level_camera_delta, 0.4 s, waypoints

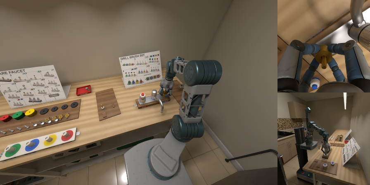R 224 606 556, 0 100 0, -46 0 89, 33, tips 0 -25 156, 26 0 157, 0 27 157, -26 0 157. Base. Head -16 47. Camera 683, 0 73 68, 100 0 0

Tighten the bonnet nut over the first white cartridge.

R500499501500608500485t500524487i463500477m500463477r535500479 B500500500 E501500
